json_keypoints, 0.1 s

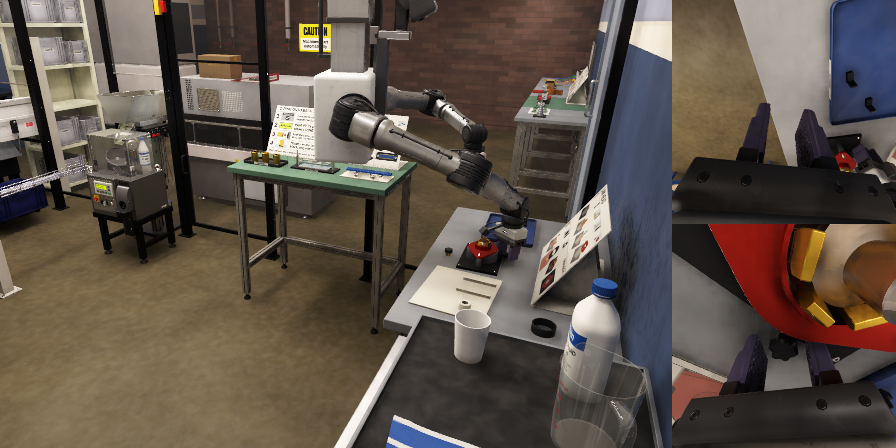R 562 -88 25, 0 0 -100, -61 79 0, 42. L 441 259 178, 0 -1 -100, 82 -58 1, 30. Camera 276 -1651 746, -17 91 -39, 98 19 1
{"right": {"points": [562.4, -87.8, 144.6, 581.2, -112.3, 24.6, 543.7, -63.2, 24.6]}, "left": {"points": [440.7, 259.7, 298.5, 461.5, 244.6, 178.6, 420.6, 273.4, 178.3]}}

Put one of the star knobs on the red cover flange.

{"right": {"points": [562.6, -88.1, 144.7, 569.4, -96.8, 24.7, 556.2, -79.5, 24.7]}, "left": {"points": [440.9, 259.5, 298.5, 461.7, 244.4, 178.7, 420.8, 273.2, 178.4]}}
